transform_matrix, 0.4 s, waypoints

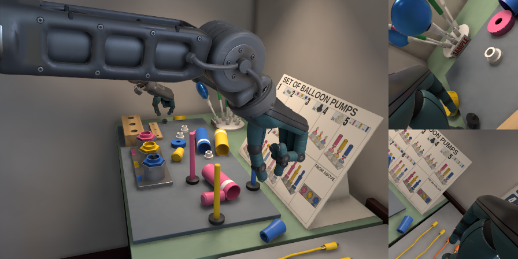R 524 -488 1015, 0 -1 -100, 96 26 0, 8, tips 15 31 124, 15 64 126, 7 43 74, -10 40 66. L 511 375 818, 2 32 -95, -100 6 0, 14, tips 15 -26 125, 15 -67 125, 6 -44 74, -10 -40 66. Base. Camera 282 -913 1285, 25 89 -38, 96 -27 -1
right matrix: -0.263 0.965 -0.003 0.524 0.965 0.263 -0.008 -0.488 -0.007 -0.005 -1.000 1.015; gripper: 0.008; thumb: 0.015 0.031 0.124; index: 0.015 0.064 0.126; middle: 0.007 0.043 0.074; ring: -0.010 0.040 0.066
left matrix: -0.054 -0.998 0.019 0.511 -0.946 0.057 0.320 0.375 -0.321 -0.001 -0.947 0.818; gripper: 0.014; thumb: 0.015 -0.026 0.125; index: 0.015 -0.067 0.125; middle: 0.006 -0.044 0.074; ring: -0.010 -0.040 0.066
base: 0.000 0.000 0.000

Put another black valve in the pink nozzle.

right thumb: 0.015 0.030 0.124; middle: 0.006 0.043 0.074
left matrix: 0.028 -1.000 -0.010 0.511 -0.953 -0.030 0.302 0.376 -0.302 0.001 -0.953 0.803; gripper: 0.000; thumb: 0.016 -0.040 0.122; index: 0.017 -0.056 0.123; middle: 0.006 -0.044 0.071; ring: -0.010 -0.040 0.063
